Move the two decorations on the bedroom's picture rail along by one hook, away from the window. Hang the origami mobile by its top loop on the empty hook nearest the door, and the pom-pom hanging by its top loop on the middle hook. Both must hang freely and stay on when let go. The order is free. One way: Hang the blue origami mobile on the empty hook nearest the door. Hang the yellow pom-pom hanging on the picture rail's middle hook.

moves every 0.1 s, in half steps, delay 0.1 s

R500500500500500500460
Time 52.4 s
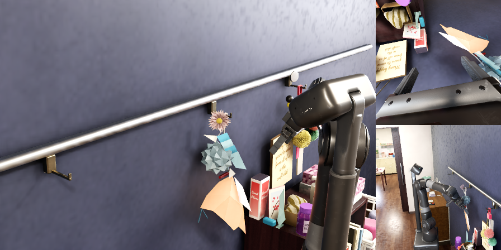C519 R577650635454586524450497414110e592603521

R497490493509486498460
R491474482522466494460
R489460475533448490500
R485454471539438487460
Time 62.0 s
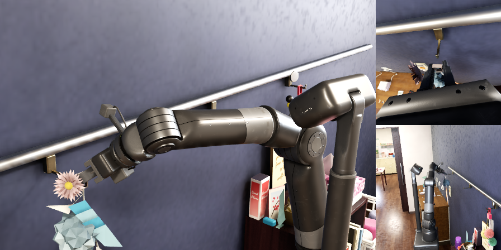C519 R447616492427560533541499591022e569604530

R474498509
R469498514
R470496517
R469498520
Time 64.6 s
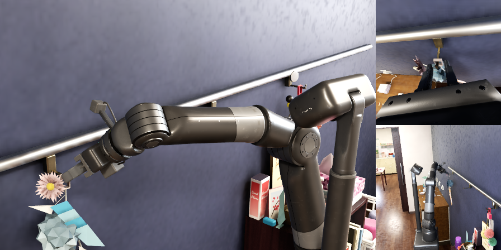C519 R444614495427560533542500591029e566605530

R565474501500502500506
R578482530500504500500
R592486559502506498500
R598490580
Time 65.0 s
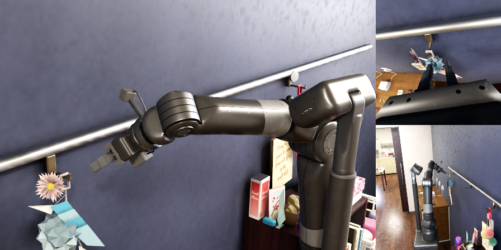C519 R459608499428560535543499590031e579602531

R596494592500504498500e628502515
R594498600500506500500e617510527
R591500606500506498500e608516531
R589500607500506498500e603522524
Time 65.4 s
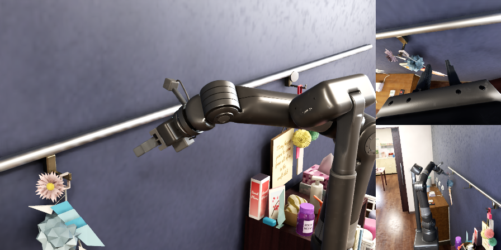C519 R480608519429560538546498589035e606603535

R587502605500506498500e598526519
R587502605500506498500e594530519
R587502607500506498500e588534519
R587500607500506500500e582536520
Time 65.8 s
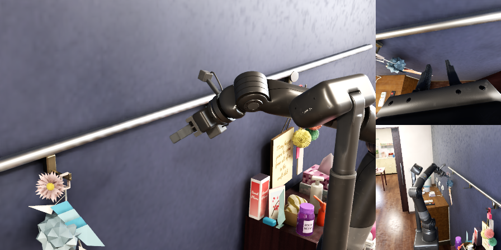C519 R499608543431560541550498587035e629608541

R587500605502506500500e578540519
R587502605502506498500e571540520
R587502607500506498500e566542519
R587500607500506498500e560542518
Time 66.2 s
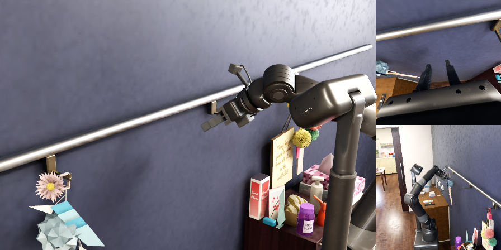C519 R518608566433560544553497585035e646617545

R589502605500506498500e555542519
R589502605500506498500e551542520
R587500605502506500500e545542519
R587500607502506500500e541540518
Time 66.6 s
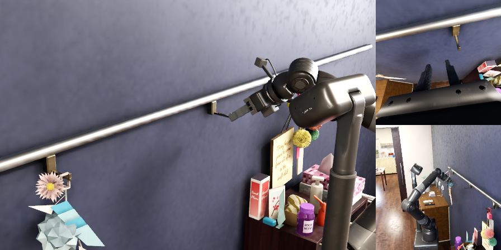C519 R538609590435560546556497583035e659627550

R587502607500506498500e535536519
R587502605500506498500e529534520
R587502605502506498500e526532521
R589500607502506500500e522530523
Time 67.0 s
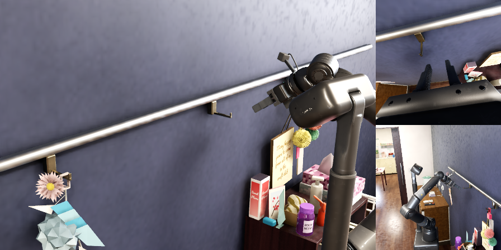C519 R557609613437560549559496581035e667635555

R587500607500506500500e518528524
R587502605500508498500e513524527
R587502605502506498500e508522530
R589500607502506500500e506520532
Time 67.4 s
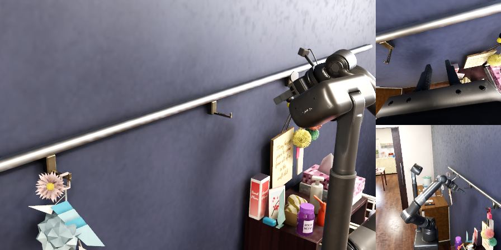C519 R576610636439561552562495578035e671642561

R587500607502506500500e501516537
R585500606500506498500e496514542
R583500608500506498500e489510547
R580500610502506500500e484506550
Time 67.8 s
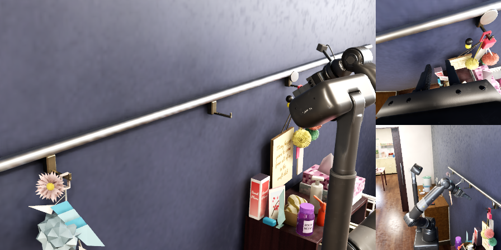C519 R595610660441561554565495576035e671646569

R578500611502506500500e477504553
R565500605502506498500e470500557
R549500593502506498500e464498556
R531498571
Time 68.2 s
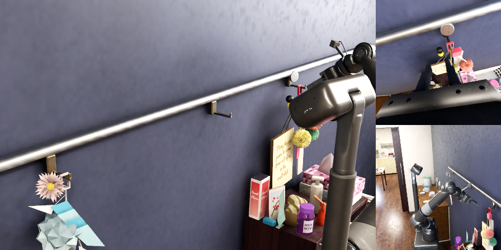C519 R611610683444560556567494574035e666647581

R515496550500504500500
R503496525
hold
hold
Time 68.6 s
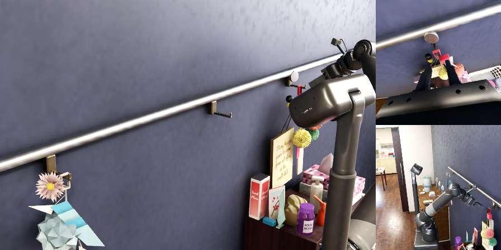C519 R614610692445560557569494572035e660646589

hold
hold
hold
R500498500
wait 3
R488504508502500498500
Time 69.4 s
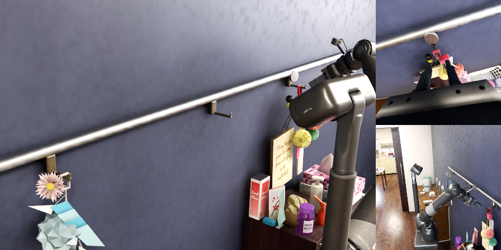C519 R614610692445560558569494572035e660646589

R476512518504500499500
R466522528504498499500
R465526532
R468526530502500498500
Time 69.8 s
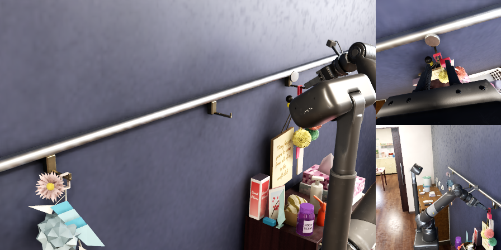C519 R610613696445559559568492572035e660647591

R477524526
R482520521
R485516515500500500497
R490510510
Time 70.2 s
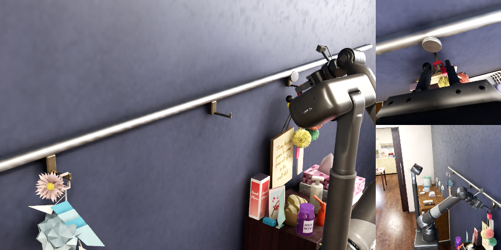C519 R604618702445559559568491572035e659649594

R495504507500500500496
hold
R500500500500500500497
hold
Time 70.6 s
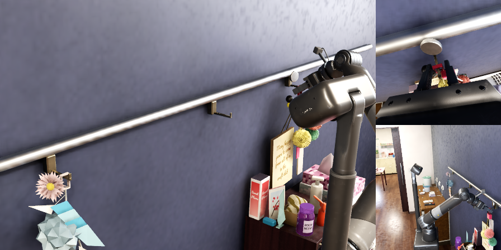C519 R602620703445559559568491572031e658649595

R500500500500500500497
hold
R500500500500500500497
hold
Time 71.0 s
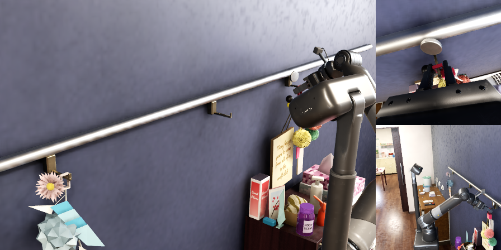C519 R602620703445559559568491572025e658649595

R500500500500500500497
hold
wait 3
R503486496
R507474493
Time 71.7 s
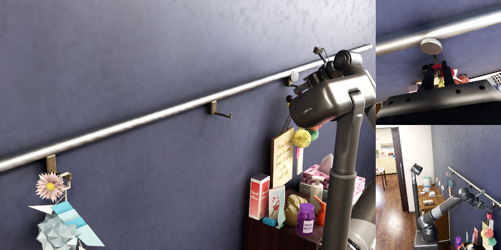C519 R602620703445559559568491572021e658649595

R517476485503500505500e507502493
R527486479507500507500e530518481
R531494476507500507500e538522475
R530492473507500507500
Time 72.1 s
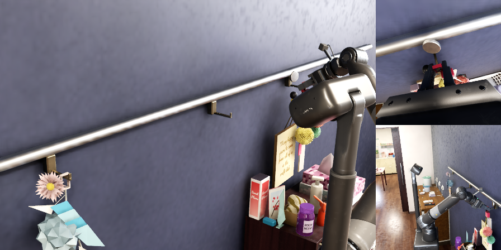C519 R606615700444556561569491572021e660650593

R530478469505500507497
R529460467503500505496
R519438467502500502508
R508424469
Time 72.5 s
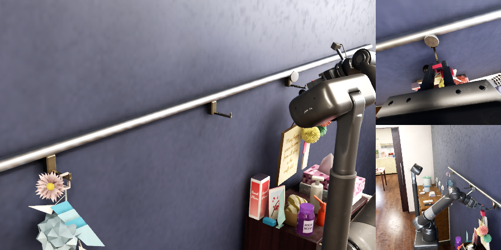C519 R612611694441551562569492572020e665651588

R493424464
R481436453e478466486
R459450431500498500500e496474471
R440462411498498498500e507476454
